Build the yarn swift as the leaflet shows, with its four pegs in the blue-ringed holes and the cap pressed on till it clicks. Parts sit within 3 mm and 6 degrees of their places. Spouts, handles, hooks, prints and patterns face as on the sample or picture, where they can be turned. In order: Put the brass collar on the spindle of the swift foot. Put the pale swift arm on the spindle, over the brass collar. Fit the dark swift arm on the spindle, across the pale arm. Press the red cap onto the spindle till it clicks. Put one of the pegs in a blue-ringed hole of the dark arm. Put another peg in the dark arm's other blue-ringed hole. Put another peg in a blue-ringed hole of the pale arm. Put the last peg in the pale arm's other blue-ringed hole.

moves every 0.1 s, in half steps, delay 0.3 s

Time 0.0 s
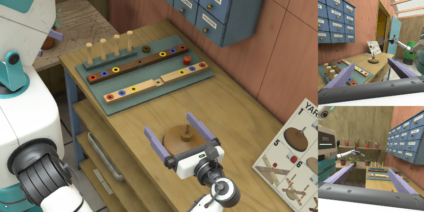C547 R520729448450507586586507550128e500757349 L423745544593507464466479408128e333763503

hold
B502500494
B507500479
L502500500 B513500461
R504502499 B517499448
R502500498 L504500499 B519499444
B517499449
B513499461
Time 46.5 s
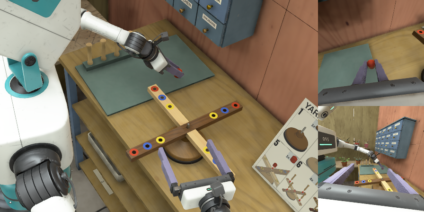C547 R531729427470506595595507530128e490757335 L538781555564572527539500408028e425723564

L510472394500518500500
L510474394500516500500
L510472394498516500500
L510474394498514500500e559494470
L509474396500512500500
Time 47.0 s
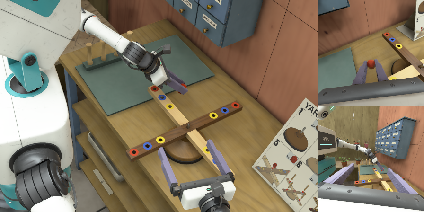C547 R531729427470507595595507530128e490757335 L540773526568572517524501403028e435722561

L509478398500510500500
L508482404500512500500
L506494425500512500500
L505506447500512500500
L503512473
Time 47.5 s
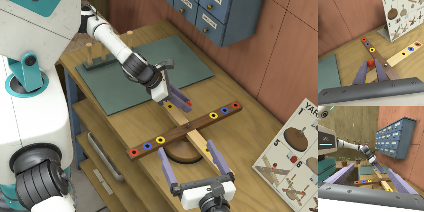C547 R531729427470507595595507530128e490757335 L542766497569572509512500401028e451722552

L501512492
hold
hold
hold
L500502502
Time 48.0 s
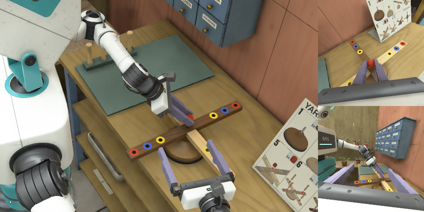C547 R531729427470507595595507530128e490757335 L543767484569572504504501400028e457723546

L502506504
L502510504
L500512502
L500512502
L500510500
L500510500
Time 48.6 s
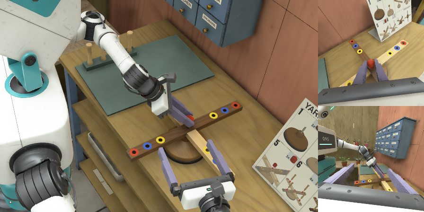C547 R531729427470507595595507530128e490757335 L543769485569572503504500400028e457724546

L500512500
L500512500e498498502
L500512500
L500510500
L500512502
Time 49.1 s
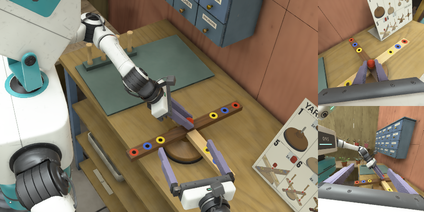C547 R531729427470507595595507530128e490757335 L543772485569572503504500400028e456726546

L500514502
L498518502
L498524502
L500526502
L500532502
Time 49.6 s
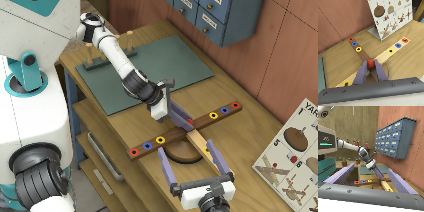C547 R531729427470507595595507530128e490757335 L543773485570571503504500400028e456726546

L500536502
L500542502
L500546502
L500552502
L500556502
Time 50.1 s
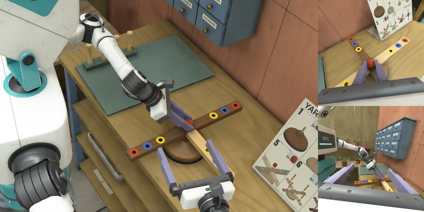C547 R531729427470507595595507530128e490757335 L543774485571571503504500400028e456727546

L504504501500500502500
L502506502501500506500
hold
hold
R502502500
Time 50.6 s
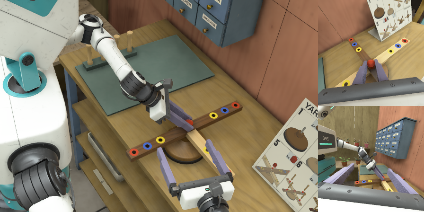C547 R531729427470507595595507530128e490757335 L543774485572569503504500400028e455727546

hold
hold
L500504502499500504500
L500500502
L500498502
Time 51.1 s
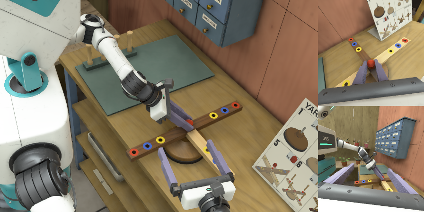C547 R531729427470507595595507530128e490757335 L543774485571570503504501400028e456727546

L500496502
hold
hold
hold
L500500500500500500500
hold
hold
hold
L500500500500500500522
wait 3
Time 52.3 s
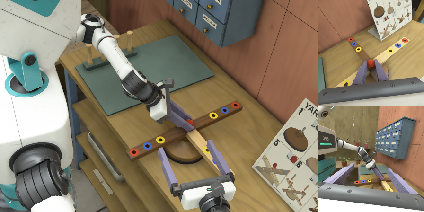C547 R531729427470507595595507530128e490757335 L543774485571570503504500400028e455727546

hold
hold
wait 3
R500494502498502500460 L500488502500500502500
R500488502494506501460 L498474502499498504494
R501482506490510503460 L493456507499494504500
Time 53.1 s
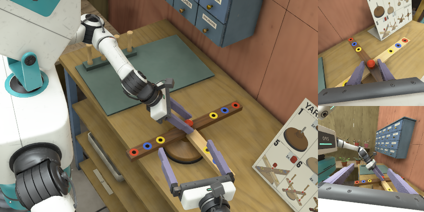C547 R531729427470507595595507530128e490757335 L543774485571571503504500400050e455727546

R501482510486516504500 L484448514499488504500
R499488522480522505500 L464448537497480504500
R496496533477526507460 L443458560497476504500
R494510543477526507473 L431472574497476504500e451482541
R490522550477526507500 L425488576497478504500e439484544
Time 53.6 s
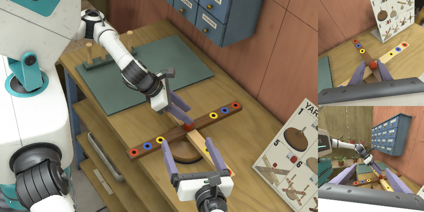C547 R532725429479515597597512519100e490754331 L540764487568573507511499401044e457723547

R489532552475526507500 L423496577497478506500e433488543
R489538552475528507500 L423500579499478506500e428490540
R486538546476528505500 L423502579499476506500
R481538539477528507500 L421504577497474506500
R478538533475528507500 L423502577495474507500
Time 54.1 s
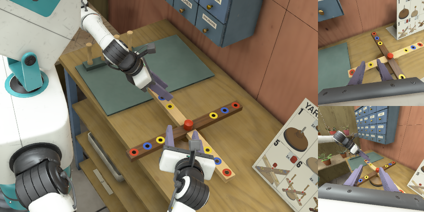C547 R529730442501537593597520491062e492744325 L521758508562576518532497405044e443718558

R476536529475528507500 L421502579497474506500
R471536526475528507500 L421502577497474506500
R467536522475528507500 L423502577497474506500
R462536517477528507500 L423502577497474506500
R455536514477528509500 L421500577497474506500
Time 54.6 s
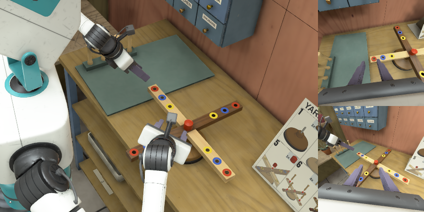C547 R522742453522560577589520459062e505741336 L498759531551580531555496417044e415715567

R447540511475528509500 L421500575497474506500
R439544510473526508500e538488624 L421500575497476506500
R440548508475526507500e531470615 L421502575497478504500
R446548505475528507500e524462610 L423500575497478504500
R458550499475526507500e514466593 L423502575497482504500
